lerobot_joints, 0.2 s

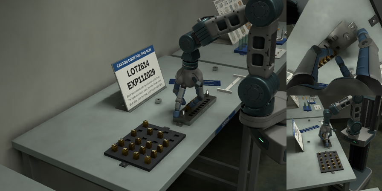R joints -30 70 -5 132 7 49 -6, 399 -118 951, 0 -10 -99, 77 -63 7, 16, tips 0 -17 156, 98 0 156, 0 18 157, -99 0 155. Torso joints 578. Base. Camera 706 1186 1604, -9 -90 -42, -99 11 -3
{"j1.pos": -30.0, "j2.pos": 70.1, "j3.pos": -5.5, "j4.pos": 132.4, "j5.pos": 6.5, "j6.pos": 49.0, "j7.pos": -5.8, "grip.pos": 10, "thumb_x.pos": 0.0, "thumb_y.pos": -17.2, "thumb_z.pos": 155.9, "index_x.pos": 97.6, "index_y.pos": 0.0, "index_z.pos": 155.9, "middle_x.pos": 0.0, "middle_y.pos": 18.0, "middle_z.pos": 156.8, "ring_x.pos": -99.4, "ring_y.pos": 0.0, "ring_z.pos": 155.2, "t1.pos": 577.8, "forward.pos": 0.0, "left.pos": 0.0, "turn_left.pos": 0.0}

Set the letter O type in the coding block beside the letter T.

{"j1.pos": -30.8, "j2.pos": 68.1, "j3.pos": -7.5, "j4.pos": 128.0, "j5.pos": 7.4, "j6.pos": 55.4, "j7.pos": -4.3, "grip.pos": 12, "thumb_x.pos": 0.0, "thumb_y.pos": -19.2, "thumb_z.pos": 156.8, "index_x.pos": 110.6, "index_y.pos": 0.0, "index_z.pos": 148.9, "middle_x.pos": 0.0, "middle_y.pos": 20.0, "middle_z.pos": 156.8, "ring_x.pos": -111.4, "ring_y.pos": 0.0, "ring_z.pos": 148.2, "t1.pos": 577.8, "forward.pos": 0.0, "left.pos": 0.0, "turn_left.pos": 0.0}
